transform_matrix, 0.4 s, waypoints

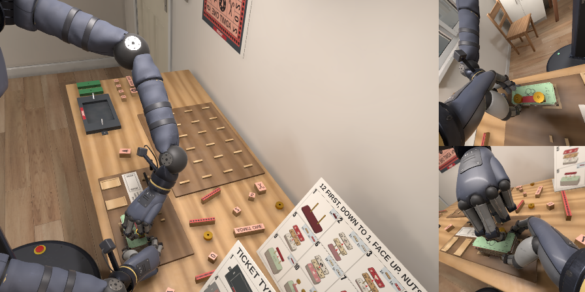R 488 -27 38, -48 67 -57, 82 58 0, 45, tips 15 15 124, 24 76 125, 6 75 125, -10 43 56, -22 42 51. L 488 -3 90, 0 1 -100, 50 87 1, 36, tips 15 -21 125, 24 -72 125, 6 -73 125, -10 -40 66, -22 -39 59. Base. Camera 730 -554 882, -8 77 -64, 98 18 10
right matrix: -0.329 0.816 -0.475 0.488 0.469 0.578 0.668 -0.027 0.820 -0.003 -0.573 0.038; gripper: 0.045; thumb: 0.015 0.015 0.124; index: 0.024 0.076 0.125; middle: 0.006 0.075 0.125; ring: -0.010 0.043 0.056; little: -0.022 0.042 0.051
left matrix: -0.868 0.497 0.002 0.488 0.497 0.868 0.006 -0.003 0.001 0.006 -1.000 0.090; gripper: 0.036; thumb: 0.015 -0.021 0.125; index: 0.024 -0.072 0.125; middle: 0.006 -0.073 0.125; ring: -0.010 -0.040 0.066; little: -0.022 -0.039 0.059
base: 0.000 0.000 0.000

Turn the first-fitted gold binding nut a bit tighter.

right matrix: -0.329 0.816 -0.475 0.488 0.470 0.578 0.667 -0.027 0.819 -0.004 -0.574 0.039; gripper: 0.030; thumb: 0.017 0.041 0.119; index: 0.022 0.063 0.123; middle: 0.007 0.063 0.122; ring: -0.010 0.043 0.055
left matrix: -0.988 -0.158 -0.001 0.478 -0.158 0.988 0.003 0.008 0.000 0.003 -1.000 0.099; little: -0.021 -0.040 0.059
